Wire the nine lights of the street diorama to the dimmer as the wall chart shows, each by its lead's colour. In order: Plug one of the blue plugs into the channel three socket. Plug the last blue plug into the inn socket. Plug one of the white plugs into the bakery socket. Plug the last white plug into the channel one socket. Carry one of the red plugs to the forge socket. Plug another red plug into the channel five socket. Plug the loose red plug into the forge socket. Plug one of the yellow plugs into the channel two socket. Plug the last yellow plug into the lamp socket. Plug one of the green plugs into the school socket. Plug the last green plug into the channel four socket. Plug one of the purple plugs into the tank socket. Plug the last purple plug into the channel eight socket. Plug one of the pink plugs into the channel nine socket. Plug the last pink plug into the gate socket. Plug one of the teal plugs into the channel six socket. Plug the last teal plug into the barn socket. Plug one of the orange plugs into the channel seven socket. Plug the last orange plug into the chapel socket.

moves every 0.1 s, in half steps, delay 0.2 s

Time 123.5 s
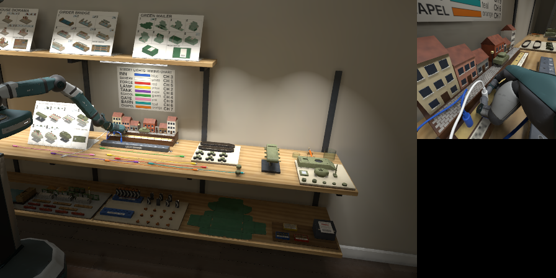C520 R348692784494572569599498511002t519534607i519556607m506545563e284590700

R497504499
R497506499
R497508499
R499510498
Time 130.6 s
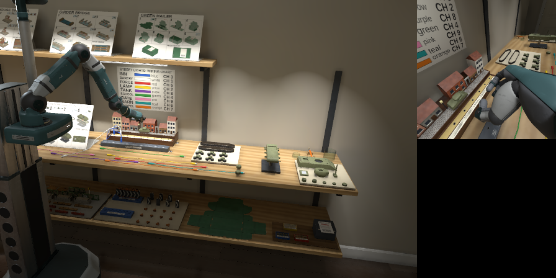C520 R379659752485572568599515505011t518528607i518566607m506543574e327543677

R369518493477514547500
R367518487474516544500
R369520480468518542500
R371522473465518538500
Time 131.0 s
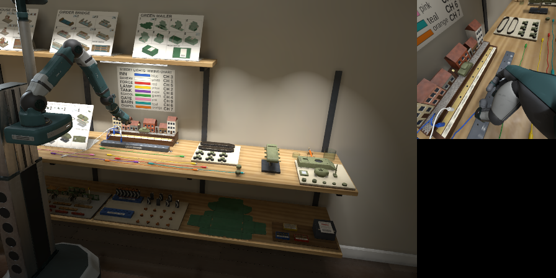C520 R353663751467573560588547492011t518528607i518566607m506543574e317538678

R372522466461520534500
R372520460457522529500
R378520452453522524500
R381522444451522516500
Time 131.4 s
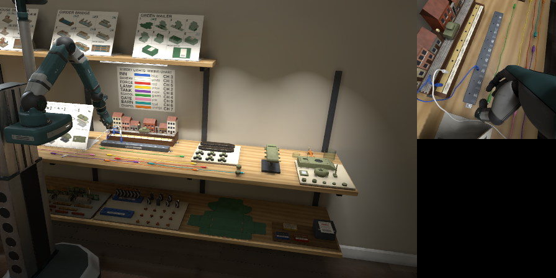C520 R326667744456576547570562465011t518528607i518566607m506543574e307537681

R387524437448522509500
R393524431445522501500
R399526422444520493500
R405530418444516487500
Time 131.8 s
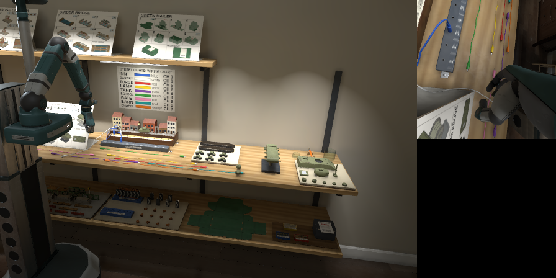C520 R300672731454585526555550433011t518528607i518566607m506543574e296539687

R413536415443514478500
R428544420450510474500
R455564448468504482500
R483580477486500492500
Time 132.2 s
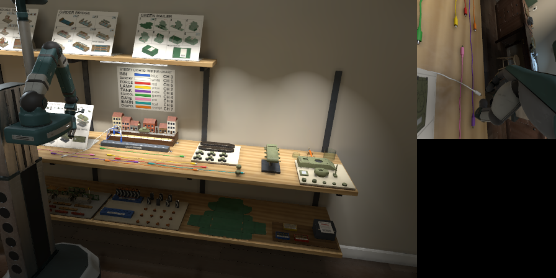C520 R279681710470595492549508413011t518528607i518566607m506543574e281549696

R500574494
R502556499
R502530499
hold
